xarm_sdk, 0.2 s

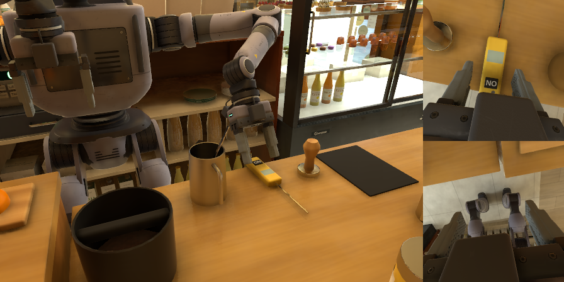R 432 -52 1027, 0 0 -100, 0 -100 0, 94. L 482 345 854, 55 3 -83, 5 -100 0, 62. Camera 1041 24 1221, -84 30 -46, 35 94 -3
right.set_servo_cartesian([431.8, -52.4, 1026.5, -180.0, 0.0, 0.0])
right.set_gripper_position(850)
left.set_servo_cartesian([482.4, 345.4, 854.4, -179.8, -33.5, 2.7])
left.set_gripper_position(558)

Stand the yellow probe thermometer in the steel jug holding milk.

right.set_servo_cartesian([432.0, -52.6, 1026.2, -180.0, 0.0, -0.1])
left.set_servo_cartesian([487.4, 345.4, 837.3, -179.7, -34.0, 3.2])
left.set_gripper_position(449)
